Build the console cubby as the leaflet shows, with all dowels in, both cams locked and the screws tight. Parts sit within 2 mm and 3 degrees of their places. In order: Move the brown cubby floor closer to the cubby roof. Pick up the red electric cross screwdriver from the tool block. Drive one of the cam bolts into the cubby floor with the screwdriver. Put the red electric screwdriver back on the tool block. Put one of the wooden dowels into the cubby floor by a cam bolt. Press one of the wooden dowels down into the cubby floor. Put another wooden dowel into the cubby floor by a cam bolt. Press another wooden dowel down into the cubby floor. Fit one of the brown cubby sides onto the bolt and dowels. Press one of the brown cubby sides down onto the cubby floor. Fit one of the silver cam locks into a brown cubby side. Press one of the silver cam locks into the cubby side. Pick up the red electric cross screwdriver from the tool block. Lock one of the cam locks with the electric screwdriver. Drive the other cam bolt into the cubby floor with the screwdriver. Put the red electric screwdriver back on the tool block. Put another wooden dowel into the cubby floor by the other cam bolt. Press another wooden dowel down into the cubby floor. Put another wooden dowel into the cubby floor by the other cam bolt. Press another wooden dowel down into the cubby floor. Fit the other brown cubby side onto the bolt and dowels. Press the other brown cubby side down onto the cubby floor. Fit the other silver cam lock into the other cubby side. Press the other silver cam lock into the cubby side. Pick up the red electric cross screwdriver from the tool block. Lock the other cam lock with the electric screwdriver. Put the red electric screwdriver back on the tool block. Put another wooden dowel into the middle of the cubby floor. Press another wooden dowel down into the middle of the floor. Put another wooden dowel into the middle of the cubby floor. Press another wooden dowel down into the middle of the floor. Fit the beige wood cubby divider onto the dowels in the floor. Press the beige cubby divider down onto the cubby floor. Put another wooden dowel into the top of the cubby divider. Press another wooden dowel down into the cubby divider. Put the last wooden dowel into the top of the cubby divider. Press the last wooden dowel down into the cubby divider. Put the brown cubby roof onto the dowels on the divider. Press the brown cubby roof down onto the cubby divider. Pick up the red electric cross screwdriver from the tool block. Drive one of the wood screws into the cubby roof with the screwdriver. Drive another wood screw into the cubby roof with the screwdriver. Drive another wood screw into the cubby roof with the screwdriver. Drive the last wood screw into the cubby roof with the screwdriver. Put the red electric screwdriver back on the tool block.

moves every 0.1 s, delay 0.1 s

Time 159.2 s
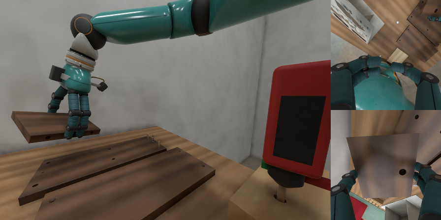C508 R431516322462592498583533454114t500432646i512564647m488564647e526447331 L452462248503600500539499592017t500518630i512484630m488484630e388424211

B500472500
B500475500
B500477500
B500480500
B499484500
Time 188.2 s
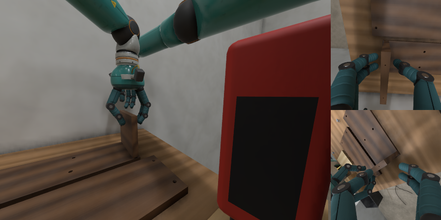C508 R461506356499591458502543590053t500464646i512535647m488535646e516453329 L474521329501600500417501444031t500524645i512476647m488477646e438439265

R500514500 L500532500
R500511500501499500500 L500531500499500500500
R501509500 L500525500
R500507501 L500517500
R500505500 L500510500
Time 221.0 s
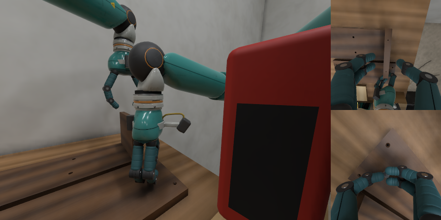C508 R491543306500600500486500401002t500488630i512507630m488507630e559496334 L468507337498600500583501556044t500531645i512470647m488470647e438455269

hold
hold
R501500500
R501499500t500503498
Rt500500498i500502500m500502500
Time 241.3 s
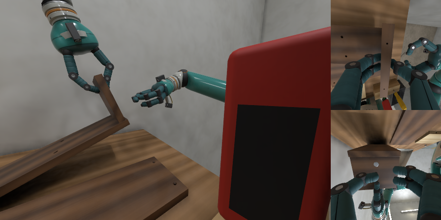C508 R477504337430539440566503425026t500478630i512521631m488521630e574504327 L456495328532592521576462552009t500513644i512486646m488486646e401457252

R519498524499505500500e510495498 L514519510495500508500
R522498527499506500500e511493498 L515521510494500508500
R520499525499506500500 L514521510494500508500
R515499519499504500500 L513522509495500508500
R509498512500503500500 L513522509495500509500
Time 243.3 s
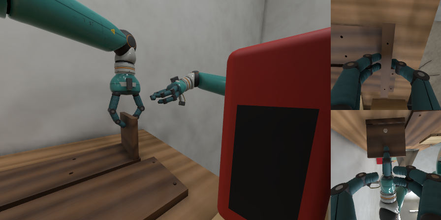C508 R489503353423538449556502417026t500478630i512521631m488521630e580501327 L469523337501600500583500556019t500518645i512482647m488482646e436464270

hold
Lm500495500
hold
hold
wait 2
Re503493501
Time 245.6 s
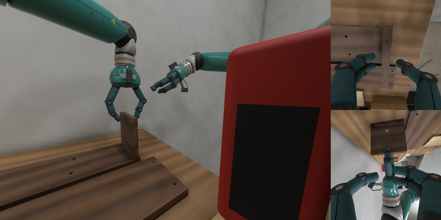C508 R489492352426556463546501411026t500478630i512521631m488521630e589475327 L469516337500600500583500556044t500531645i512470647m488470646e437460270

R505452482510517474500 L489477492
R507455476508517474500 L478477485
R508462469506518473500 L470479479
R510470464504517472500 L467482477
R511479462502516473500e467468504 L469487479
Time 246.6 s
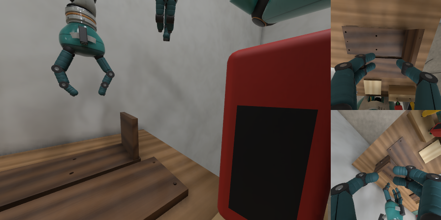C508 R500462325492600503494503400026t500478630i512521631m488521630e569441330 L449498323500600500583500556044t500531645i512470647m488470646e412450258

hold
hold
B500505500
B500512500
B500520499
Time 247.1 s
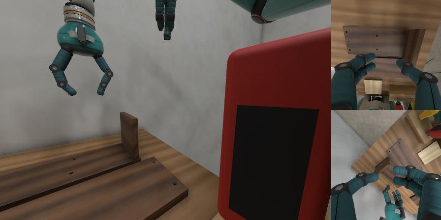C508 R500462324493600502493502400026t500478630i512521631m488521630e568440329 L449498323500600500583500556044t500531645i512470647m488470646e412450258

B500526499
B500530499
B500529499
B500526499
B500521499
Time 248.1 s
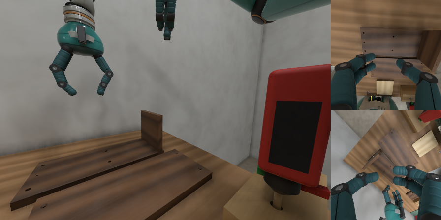C508 R500462324493600503493502400026t500478630i512521631m488521630e568440329 L449498323500600500583500556044t500531645i512470647m488470646e412450258

Rt500486512i500515512m500515512
Rt500469517i500534517m500534517
Rt500459513i500543512m500543512
Rt500464504i500536503m500536503
Rt500477498i500521498
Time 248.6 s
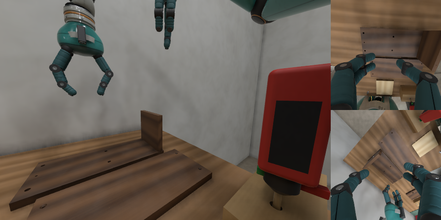C508 R500462324493600502493502400088t500448647i512553648m488553648e568440329 L449498323500600500583500556044t500531645i512470647m488470646e412450258

Rm500509498
hold
Rt500500499i500499500m500499500
R501500497500501498500t500510500i500491500m500490500
R503500492500503495500t500513500i500488500m500487500e497495499
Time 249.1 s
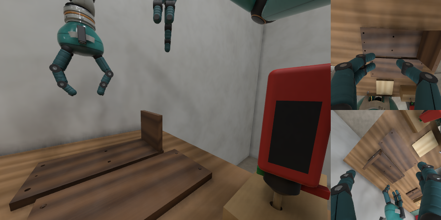C508 R500462324493600502493502400126t500426645i512573647m488573646e568440329 L449498323500600500583500556044t500531645i512470647m488470646e412450258

R506502484499506490500t500512500i500489500m500489500e493487496
R509504475498509485500t500508500i500489500m500489500e489479493
R512509468496513480500t500505500i500489500m500488500e487475491
R514515465495515477500t500505500i500489500m500488500e484479493
R514523467493515476500t500506500i500491500m500495500e481490498
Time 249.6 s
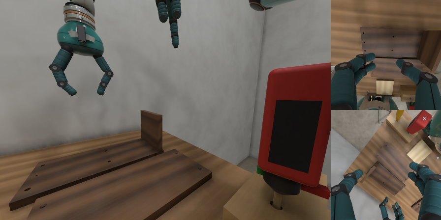C508 R504464313516599498479502402095t500442646i512555647m488554647e564432327 L449497323500600500583500556044t500531645i512470647m488470646e412450258

R513529471491516476500t500507500i500496500m500495500
R512535476490516477500t500508500i500497500m500497500
R511540481488516478500t500499500m500497500
R510543486486516479500t500501500i500495500m500495500e486525512
R508545489486515479500t500503500i500499500m500499500e487527512
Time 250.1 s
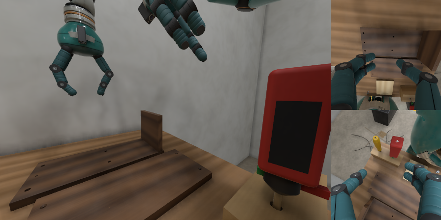C508 R512481298553580472451501413079t500450646i512547647m488546647e554434329 L449498323500600500583500556044t500531645i512470647m488470646e412450258

R507542492486514482500t500504500i500498500m500498500
R506537495487513485500t500505500i500497500m500498500
R507528495491508490500t500501500i500501500m500502500
R508516493
R507507493500501500500
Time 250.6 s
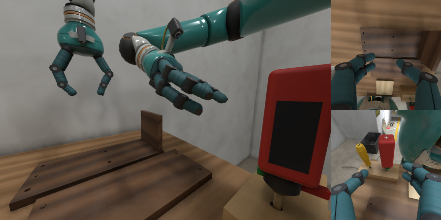C508 R516501293564550441432500426072t500454646i512543647m488543647e549450335 L449498323500600500583500556044t500531645i512470647m488470646e412450258

hold
hold
hold
hold
R500500499
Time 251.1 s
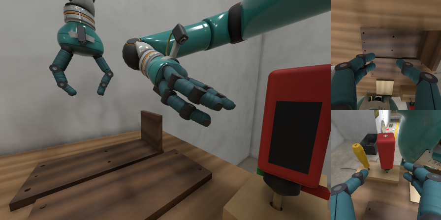C508 R518503291563550441432500427074t500453646i512545647m488545647e551451335 L449498323500600500583500556044t500531645i512470647m488470646e412450258

R503503496
R507506492
R512509488
R514512486e507502501
R514512486e506502501
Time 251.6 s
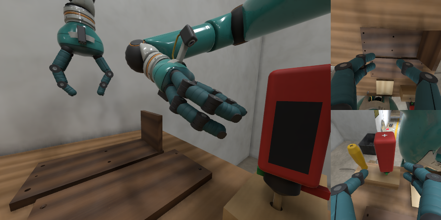C508 R522506287563550441432500427074t500453646i512545647m488545647e553452335 L449498323500600500583500556044t500531645i512470647m488470646e412450258

R513510487e507503501
R512510488e507503501
R512509489
R511508491
R508506493
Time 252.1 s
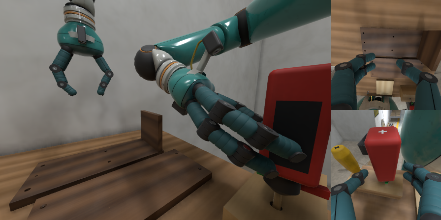C508 R528512280563550441432500427075t500453646i512545647m488545647e556453335 L449498323500600500583500556044t500531645i512470647m488470646e412450258

R504503496
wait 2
R500500500t500503500i500496500m500496500
Rt500504500m500495500
Ri500495500m500495500
Rt500504500i500495500m500495500
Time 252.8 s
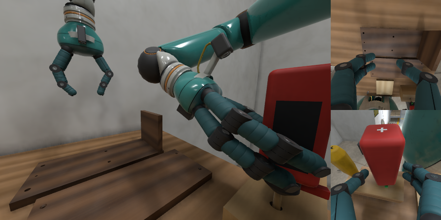C508 R530513279563550441432500427070t500455646i512543647m488543647e557454335 L449498323500600500583500556044t500531645i512470647m488470646e412450258

Rt500504500i500495500m500495500
Rt500504500i500495500m500495500
Rt500505500i500495500m500495500
Rt500505500i500495500m500495500
Rt500505500i500495500m500495500
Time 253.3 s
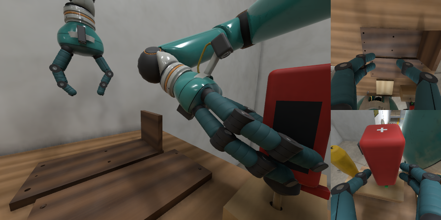C508 R530513279563550441432500427057t500461646i512536647m488536647e557454335 L449498323500600500583500556044t500531645i512470647m488470646e412450258

Rt500505500i500494500m500495500
Rt500506500i500494500m500495500
Rt500506500i500494500m500495500
Rt500506500i500494500m500495500
Rt500506500i500494500m500495500
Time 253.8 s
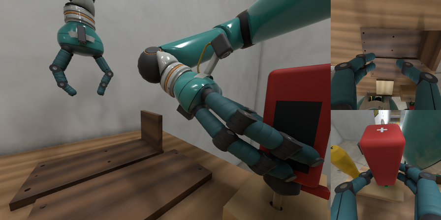C508 R530513279563550441432500427041t500470646i512528647m488528647e557454335 L449498323500600500583500556044t500531645i512470647m488470646e412450258

Rt500502499i500498499m500499499
Rt500516495i500488496m500489497
Rt500530488i500477492m500478493
Rt500539481i500470488m500471489
Rt500537481i500470488
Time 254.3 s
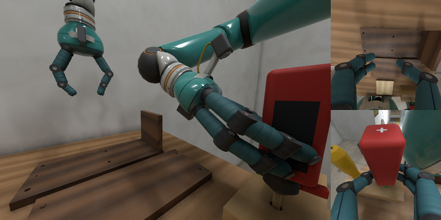C508 R530513279563550441432500427035t500473645i512526647m488526646e557454335 L449498323500600500583500556044t500531645i512470647m488470646e412450258

R500499500t500537481i500469487m500470488
R500494500
R500488500t500536482
R500481500
R500475500
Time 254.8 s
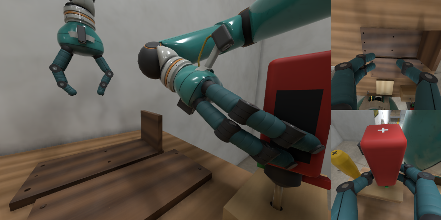C508 R530510279563550441431500427035t500474645i512526647m488526646e558453335 L449498323500600500583500556044t500531645i512470647m488470646e412450258

R500468500
R500465500e508482494
R500472500e505483494
R499482500
R499492500
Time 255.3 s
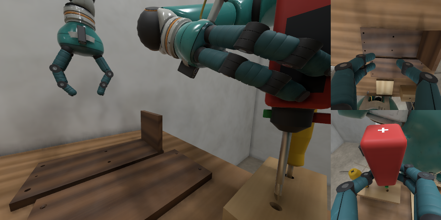C508 R530495279563551441432500427035t500474645i512526647m488526646e562445332 L449498323500600500583500556044t500531645i512470647m488470646e412450258

R500497501
hold
hold
R499497503499499504500
R497493507498498509500
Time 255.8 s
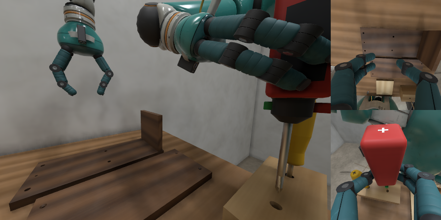C508 R530493279563551441432499427035t500474645i512526647m488526646e562444332 L449497323500600500583500556044t500531645i512470647m488470646e412450258

R495491516497496516500
R493491526496493522500
R491492533496491526500
R490494536496490529500
R489495537498488529500
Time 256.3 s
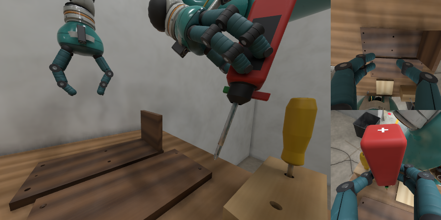C508 R526489292546569444447471421035t500474645i512526647m488526646e572444330 L449497323500600500583500556044t500531645i512470647m488470646e412450258

R490495537500486529500e518499493
R489496537501485529500e517499493
R489497538502485529500e516501493
R490498538504484527500
R490497537506483527500
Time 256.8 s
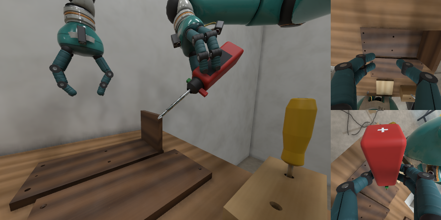C508 R520488313516587453492454412035t500474645i512526647m488526646e582444326 L449498323500600500583500556044t500531645i512470647m488470646e412450258

R489497537508482527500
R489498537509482526500
R490499537511482524500
R490499537512482523500
R489499539513483521500
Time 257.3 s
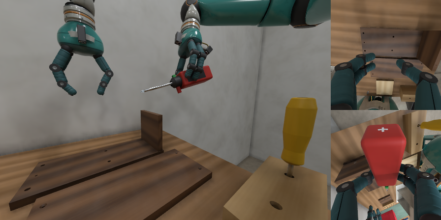C508 R514487334485594469540477411035t500474645i512526647m488526646e589447323 L449497323500600500583500556044t500531645i512470647m488470646e412450258

R488499542513486518500e501501500
R486499545508491511500e487501508
R485499545e474502515
R488500535e475502513
R492500521
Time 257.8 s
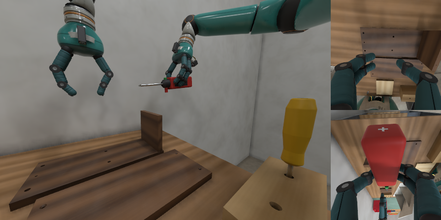C508 R506487357469593478558500418035t500474645i512526647m488526646e584448326 L449498323500600500583500556044t500531645i512470647m488470646e412450258

R497499509
R499498502
hold
hold
hold
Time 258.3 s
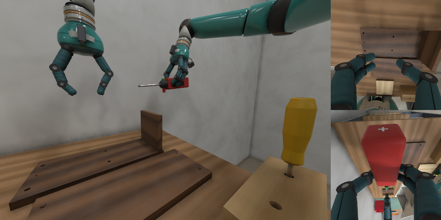C508 R505487361469593479558501418035t500474645i512526647m488526646e580448328 L449497323500600500583500556044t500531645i512470647m488470646e412450258

B500495500
B500488500
B499480501
B499474501
B499471501
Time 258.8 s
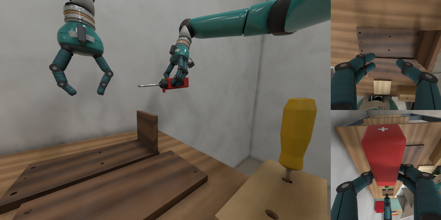C508 R505487361469593479558500418035t500474645i512526647m488526646e579448327 L449497323500600500583500556044t500531645i512470647m488470646e411450258

B500471501
B500474501
B500479501
B499487501
hold
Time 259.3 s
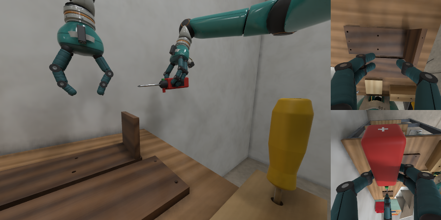C508 R505487361469593479558500418035t500474645i512526647m488526646e579448327 L449497323500600500583500556044t500531645i512470647m488470646e411450258

hold
hold
hold
hold
hold
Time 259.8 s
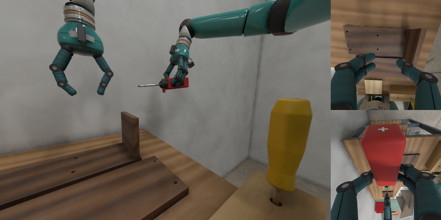C508 R505487361469593479558500418035t500474645i512526647m488526646e580448328 L449497323500600500583500556044t500531645i512470647m488470646e412450258

hold
R500500500 L500500500
R500505500 L503500502
R501513500 L508500505
R501526499 L514501510
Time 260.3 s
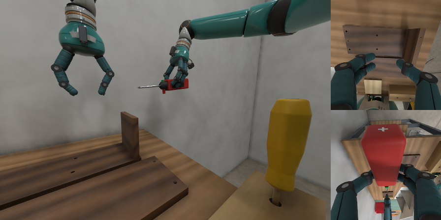C508 R505489361469593479558500418035t500474645i512526647m488526646e580449328 L450497323500600500583500556044t500531645i512470647m488470646e413450259

R501538499 L520502515
R501547500 L527504520
R501552500e504512501 L532506523
R501552499e500512503 L532510522
R501548499e500513503 L528514519501500500500
